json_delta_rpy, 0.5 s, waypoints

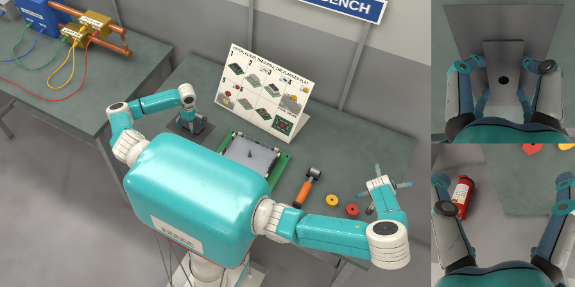R 390 -530 215, 55 -14 -83, 70 61 36, 126, tips 0 -92 110, 92 0 111, 0 92 111, -92 0 111. L 434 325 16, 0 1 -100, -78 -63 -1, 71, tips 0 44 123, 42 0 123, 0 -41 123, -44 0 123. Base. Camera -478 -402 1522, 48 31 -82, 50 -87 -4

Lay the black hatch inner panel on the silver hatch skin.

{"right": {"position": {"x": -0.2, "y": 0.0, "z": 0.1}, "thumb": {"thumb_x": 0.0, "thumb_y": 0.4, "thumb_z": -0.2}, "index": {"index_x": -0.1, "index_y": 0.0, "index_z": 0.1}, "middle": {"middle_x": 0.0, "middle_y": -0.2, "middle_z": -0.5}, "ring": {"ring_x": 0.4, "ring_y": 0.0, "ring_z": 0.1}}, "left": {"position": {"x": -0.5, "y": -0.9, "z": 11.6}, "rotation": {"roll": -0.2, "pitch": -0.3, "yaw": 0.0}, "grip": 0.44, "thumb": {"thumb_x": 0.0, "thumb_y": -23.7, "thumb_z": -5.9}, "index": {"index_x": -33.8, "index_y": 0.0, "index_z": -11.0}, "middle": {"middle_x": 0.0, "middle_y": 34.3, "middle_z": -11.9}, "ring": {"ring_x": 34.6, "ring_y": 0.0, "ring_z": -9.9}}}
